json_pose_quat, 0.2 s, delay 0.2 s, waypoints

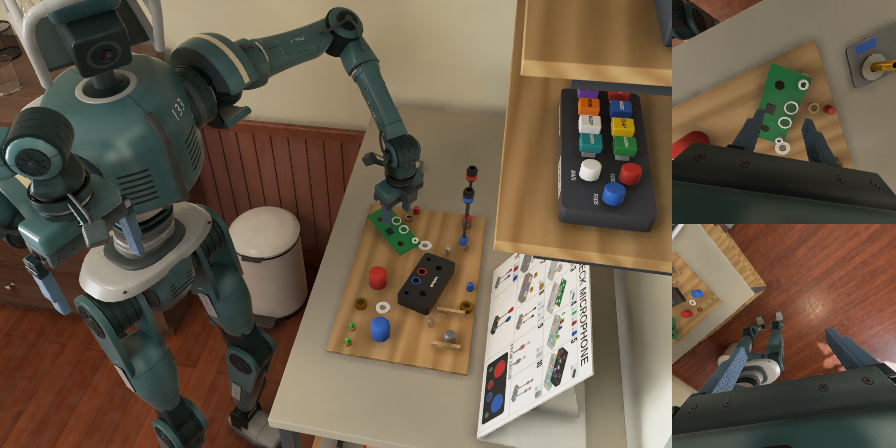R 321 -265 533, 0 0 -100, 0 -100 0, 110. L 316 448 76, -12 9 -99, 25 97 5, 53. Base. Camera 931 -518 1152, -46 55 -69, 80 59 -6
{"right": {"position": [0.321, -0.265, 0.533], "rotation": [0.000, -1.000, 0.000, 0.000], "gripper": 0.110}, "left": {"position": [0.316, 0.448, 0.076], "rotation": [0.067, -0.124, -0.989, -0.035], "gripper": 0.053}, "base": [0.000, 0.000, 0.000]}

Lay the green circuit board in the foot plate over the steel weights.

{"right": {"position": [0.321, -0.265, 0.534]}, "left": {"position": [0.318, 0.436, 0.064], "rotation": [0.091, -0.171, -0.979, -0.056], "gripper": 0.080}}
